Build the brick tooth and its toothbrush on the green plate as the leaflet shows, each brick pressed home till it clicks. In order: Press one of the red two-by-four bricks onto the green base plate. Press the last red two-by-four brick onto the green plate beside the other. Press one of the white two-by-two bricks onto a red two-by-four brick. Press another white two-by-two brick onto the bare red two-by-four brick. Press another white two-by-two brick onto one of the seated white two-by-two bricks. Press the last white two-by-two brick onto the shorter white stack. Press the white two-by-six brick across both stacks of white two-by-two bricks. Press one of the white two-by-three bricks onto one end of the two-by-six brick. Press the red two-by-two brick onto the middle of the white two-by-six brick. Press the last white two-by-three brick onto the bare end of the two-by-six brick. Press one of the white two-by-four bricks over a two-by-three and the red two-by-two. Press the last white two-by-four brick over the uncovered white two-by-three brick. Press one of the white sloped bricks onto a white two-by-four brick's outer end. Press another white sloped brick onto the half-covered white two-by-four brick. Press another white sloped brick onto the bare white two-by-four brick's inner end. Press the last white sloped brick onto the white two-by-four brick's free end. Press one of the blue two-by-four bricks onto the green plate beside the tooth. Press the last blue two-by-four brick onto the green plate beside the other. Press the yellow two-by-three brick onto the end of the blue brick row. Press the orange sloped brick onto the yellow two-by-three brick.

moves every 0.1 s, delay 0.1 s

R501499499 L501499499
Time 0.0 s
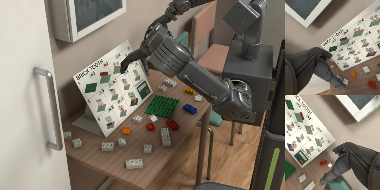C534 R523692667500600500405500531081t513490603i518589604m503590605r489590602l476588586e619634672 L497691580500600500595500469080t513510603i518411604m503410605r489410602l476412586e524632498

Rm500499500
Ri498500500m500484499r500491501l500498501
Ri496500500m500463488r500464495l502480506
Ri496500500m501452468r502446473l505455497
Ri497500500m502463463r502455456l506448474
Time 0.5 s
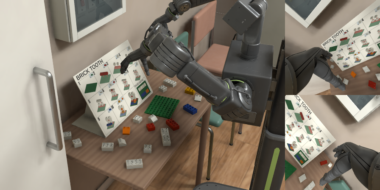C534 R523692667500600500405500531069t513490603i514589604m504554594r489555597l478567591e619634672 L497691580500600500595500469080t513510603i518411604m503410605r489410602l476412586e524632498

Rm502483472l504465460
Rr501496480
Rm500498494l500499487
Rm500500496r500501495l500501495
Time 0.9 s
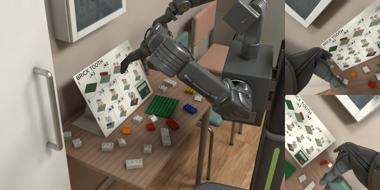C534 R523692667500600500405500531060t513489603i513589604m505536565r492533559l482532553e619634672 L497691580500600500595500469080t513510603i518411604m503410605r489410602l476412586e524632498

R501494499t500506501i500495501
R501487499t500511501i500489501
R508482507500497500500t500512501i500488501
R520482520500494500500t500513500i500487500
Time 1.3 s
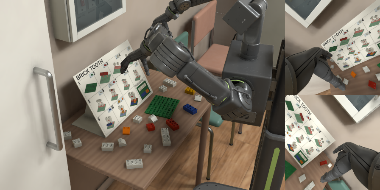C534 R524689667500600500405500530046t513499605i513579605m505537563r492534555l482533550e620635672 L497691580500600500595500469080t513510603i518411604m503410605r489410602l476412586e524632498

R532495533500489501500t500505501i500494501m500500499 L501500499
R541512542500486501500t501520499i501479499m500500498r500500498l501500498e543561526
R541530545501484501500t500504500i500497500m500499500r500499500l501500500e540570524
R537543543501482500500t501515498i501487498m500500499r500500499l500500499e534560515
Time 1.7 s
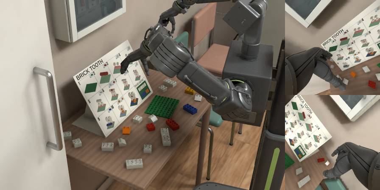C534 R535691680499600499402499518023t513514605i514562605m505537562r492534554l482533549e634652679 L497691580500600500595500469080t513510603i518411604m503410605r489410602l476412586e524632498

R527553538501480500500t499495500i499507500m500500501r500500501l500500501
R516561533501478500500i499506500
R500565527501478501500t499492500
R485567520501478501500t500496500
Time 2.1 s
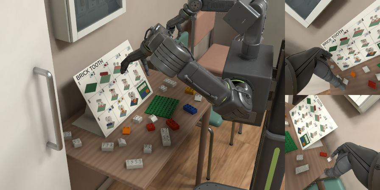C534 R541712693498600499400498491031t512510605i513569605m505537562r492534555l482533550e638666682 L497691580500600500595500469080t513510603i518411604m503410605r489410602l476412586e524632498

R470565513501479500500
R458561508501480500500
R449555503501482500500
R443550500501483499500
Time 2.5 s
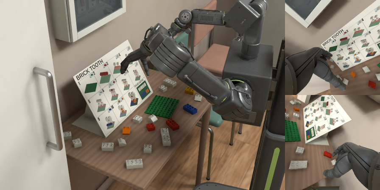C534 R527732696498600498405497469032t513508605i513570605m505537562r492534555l482533550e624690688 L497691580500600500595500469080t513510603i518411604m503410605r489410602l476412586e524632498

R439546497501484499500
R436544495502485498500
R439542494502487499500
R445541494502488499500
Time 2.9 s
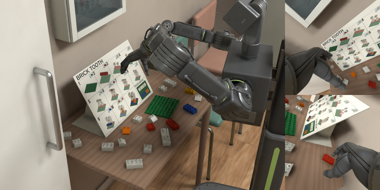C534 R510745696499600498411499455032t513508605i513570605m505537562r492534555l482533550e598708683 L497691580500600500595500469080t513510603i518411604m503410605r489410602l476412586e524632498

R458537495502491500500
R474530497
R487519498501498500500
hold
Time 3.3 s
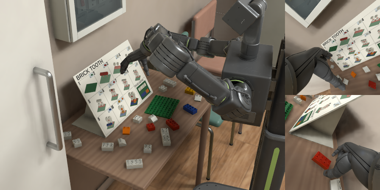C534 R499756695500600499415500448032t513508605i513570605m505537562r492534555l482533550e584712677 L497691580500600500595500469080t513510603i518411604m503410605r489410602l476412586e524632498

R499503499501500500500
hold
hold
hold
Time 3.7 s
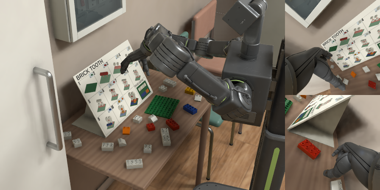C534 R498757695500600500415500448032t513508605i513570605m505537562r492534555l482533550e583712676 L497691580500600500595500469080t513510603i518411604m503410605r489410602l476412586e524632498

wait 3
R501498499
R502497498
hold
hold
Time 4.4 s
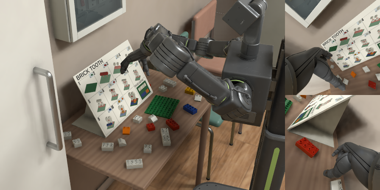C534 R499756694500600500415500448032t513508605i513570605m505537562r492534555l482533550e584712677 L497691580500600500595500469080t513510603i518411604m503410605r489410602l476412586e524632498

hold
R500498499
R500491499
R502484496e504493504
R511478482e521495510
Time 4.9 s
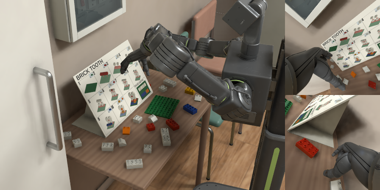C534 R498754694500600500415500448032t513508605i513570605m505537562r492534555l482533550e584711677 L497691580500600500595500469080t513510603i518411604m503410605r489410602l476412586e524632498

R520480466500501501500e536498514
R526494454500502500500
R526510451500502500500
R519519460
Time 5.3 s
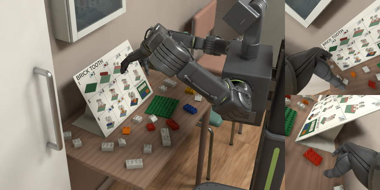C534 R505751683500600501414500450032t513508605i513570605m505537562r492534555l482533550e596712681 L497691580500600500595500469080t513510603i518411604m503410605r489410602l476412586e524632498

R512519473
R506513486
hold
hold
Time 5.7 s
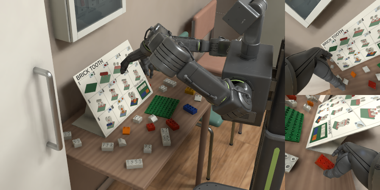C534 R508757676500600501413500450032t513508605i513570605m505537562r492534555l482533550e600713681 L497691580500600500595500469080t513510603i518411604m503410605r489410602l476412586e524632498

hold
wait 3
R500505499t500506500i500495500
R499510499
R500514499i500495500
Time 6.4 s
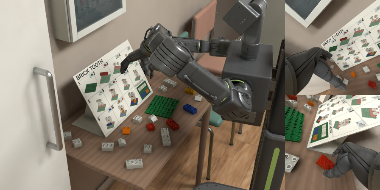C534 R508758676500600500413500450029t513511605i513568605m505537562r492534555l482533550e600714681 L497691580500600500595500469080t513510603i518411604m503410605r489410602l476412586e524632498

R500513499t500504500i500495500
R501509499t500504500i500495500
R501505499
Rt501516496i502484496m500500498r500500498l500500499
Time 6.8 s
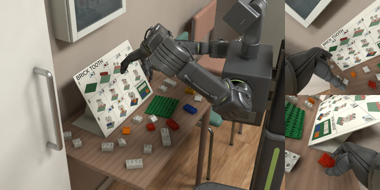C534 R508762676500600500413500450021t513516605i513562605m505537562r492534555l482533550e600715680 L497691580500600500595500469080t513510603i518411604m503410605r489410602l476412586e524632498

Rt500503499i500496499m500499500r500500501l501500500
Rt500499500i500501500m500500501r500500501l500500501
Ri500502501m500500501r500500501l500500501
Ri500502501
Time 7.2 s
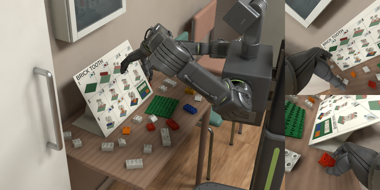C534 R508762676500600500413500450019t513517604i513561606m505536562r492534556l482533550e600716680 L497691580500600500595500469080t513510603i518411604m503410605r489410602l476412586e524632498

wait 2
R501492502t500503500i500496499
R503485506500502500500t500505500i500493499
R510479519500508500500t500505500i500494500
R519475531500515500500t500503500i500497500
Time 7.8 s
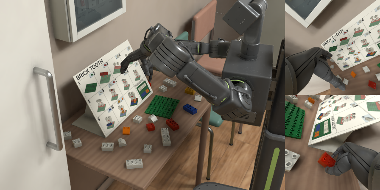C534 R508760678500600500413500451017t513518605i513559605m505537562r492534556l482533550e601714681 L497691580500600500595500469080t513510603i518411604m503410605r489410602l476412586e524632498

R531467531500521500500t500505499i500495499m500500498r500500498l500500498
R541459521500524500500m500500497l501500498
R548457500500525500500t500508498i501492498r500500497
R550462481500524500500i501493499m500500497l501500498
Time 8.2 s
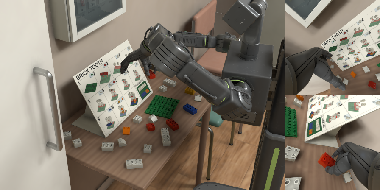C534 R520747687500600501403500476017t513519605i512559605m505537560r492534554l482533549e616703686 L497691580500600500595500469080t513510603i518411604m503410605r489410602l476412586e524632498

R546476470500522500500
R540491467499520500500m500500498r500500498l500500498
R530504473499515500500
R520510481499510500500
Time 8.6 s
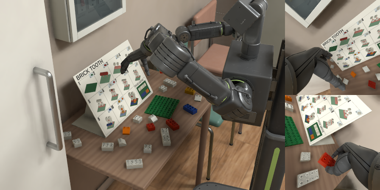C534 R532742679500600501400500497016t512519604i512559606m505537558r492534552l482533547e629683687 L497691580500600500595500469080t513510603i518411604m503410605r489410602l476412586e524632498

R511509489
hold
hold
hold
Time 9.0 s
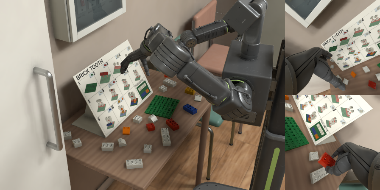C534 R536745676500600501400500503016t512519604i512559606m506537557r492534551l482533546e631680687 L497691580500600500595500469080t513510603i518411604m503410605r489410602l476412586e524632498

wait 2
R501496499 L501496499
R501492499e500495500 L501492499e500493500
R500485499e500488500 L501485498e499486500
R500478499e499481500 L500479498e499478500
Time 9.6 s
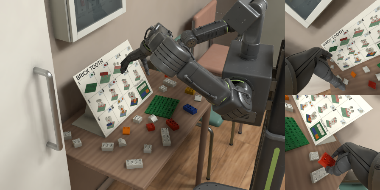C534 R536743676500600501400500503016t512519604i512559606m506537557r492534551l482533546e631679687 L497688580500600500595500469080t513510603i518411604m503410605r489410602l476412586e524630498

R501473499e499476500 L500473498e499474500
R501467499e500471500 L500468499e500471500
R501464499e500470500 L501465499e501470500
R501466499e500471500 L501467499e501471500
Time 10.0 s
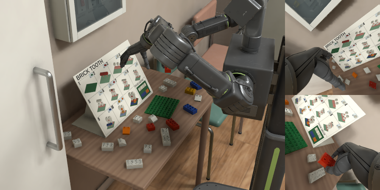C534 R536734676500600501400500503016t512519604i512559606m506537557r492534551l482533546e631670687 L497680580500600500595500469080t513510603i518411604m503410605r489410602l476412586e524621497

R500469499e500473500 L501470499e500473500
R500473499e499475500 L501473499e499474501
R501473499e499474500 L501473499e499473500
R501471499e499473500 L501472499e499472500
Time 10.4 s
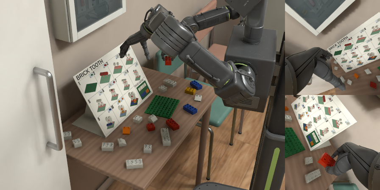C534 R536725676500600501400500503016t512519604i512559606m506537557r492534551l482533546e631661687 L497671580500600500595500469080t513510603i518411604m503410605r489410602l476412586e524612497

R501470498e500472500 L501470498e500471500
R501470498e499473500 L501470498e500472500
R501472498e499474500 L501472498e500473500
R500473499e499476500 L500474499e499474501
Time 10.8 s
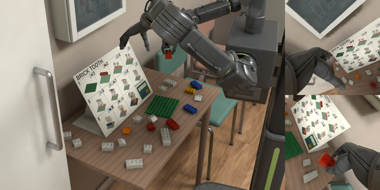C534 R536714675500600501400500503016t512519604i512559606m506537557r492534551l482533546e631651686 L497660580500600500595500469080t513510603i518411604m503410605r489410602l476412586e524603497

R500473499e499475500 L500474499e499474501
R500473499e499475500 L501473499e499474501
R501473499e500475500 L501473498e499474500
R501472499e500475500 L501473498e499473500
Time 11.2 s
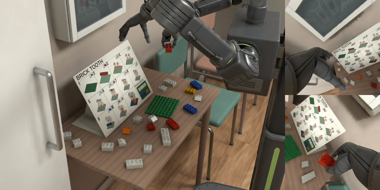C534 R536707676500600501400500503016t512519604i512559606m506537557r492534551l482533546e631643687 L497653580500600500595500469080t513510603i518411604m503410605r489410602l476412586e524594497

R501470499e500474500 L501471498e500472500
R501471499e499474500 L501471499e500472501
R501472499e499474500 L501472499e500473501
R501476498e499476500 L501476499e499474501
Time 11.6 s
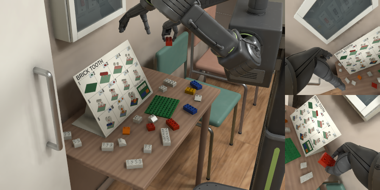C534 R536697676500600501400500503016t512519604i512559606m506537557r492534551l482533546e631634686 L497643580500600500595500469080t513510603i518411604m503410605r489410602l476412586e524585497

R501480498e498479501 L501481498e498476501
R501486498e498486500 L501487498e498483501
hold
R501497499
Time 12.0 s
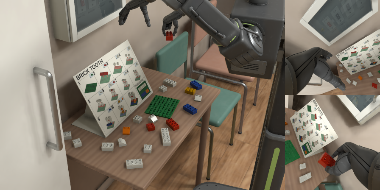C534 R536692675500600501400500503016t512519604i512559606m506537557r492534551l482533546e631628687 L497638580500600500595500469080t513510603i518411604m503410605r489410602l476412586e524579498

hold
hold
hold
B502507505
B506519514
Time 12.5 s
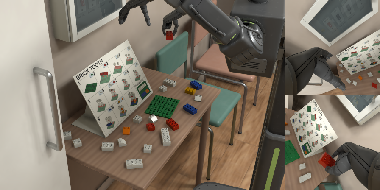C534 R535692675500600500400500503016t512519604i512559606m506537557r492534551l482533546e630628686 L497638579500600499595500470080t513510603i518411604m503410605r489410602l476412586e524579496

B510533524
R496497493 B514545532
B516553537
B517556540
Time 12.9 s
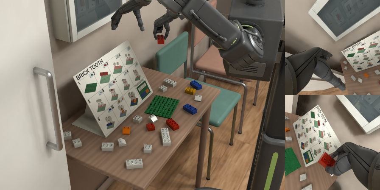C534 R518692656500600500400500495016t512519604i512559606m506537557r492534551l482533546e607629672 L486638557500600500597500477080t513510603i518411604m503410605r489410602l476412586e519579472

B516555539
B514549535
B511539529
B508527520
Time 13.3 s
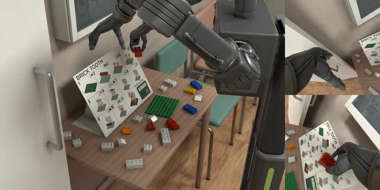C534 R492691621500600501401500484016t512519604i512559606m506537557r492534551l482533546e584627652 L473638519500600500599500489080t513510603i518411604m503410605r489410602l476412586e516578445

B504513509
hold
L502499506
hold
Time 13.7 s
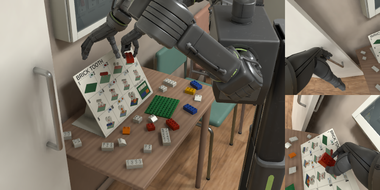C534 R490692617500600501402500482016t512519604i512559606m506537557r492534551l482533546e580627648 L472638515500600500600500490080t513510603i518411604m503410605r489410602l476412586e516578441

hold
hold
hold
hold
